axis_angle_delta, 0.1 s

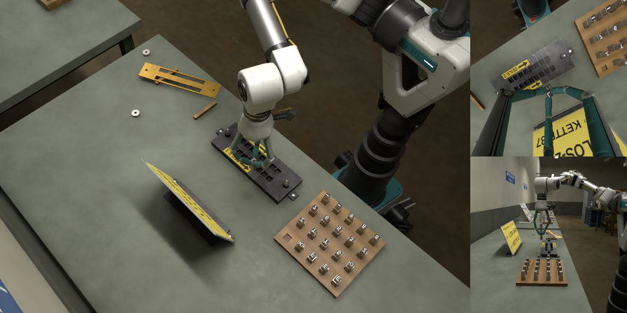R 513 -68 120, 0 1 -100, 77 64 0, 12, tips 0 -11 199, 11 6 200, -11 7 200. Base. Camera 878 383 1090, -29 -43 -85, -83 56 0

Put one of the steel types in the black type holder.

position: -0.9 -6.6 0.0; rotation: -0.87 0.49 -0.09 0.5; gripper: 0.0; thumb: 0.0 0.6 -0.2; index: -1.0 -0.4 -0.3; middle: 0.9 -0.6 -0.3
base: 0.0 0.0 0.0
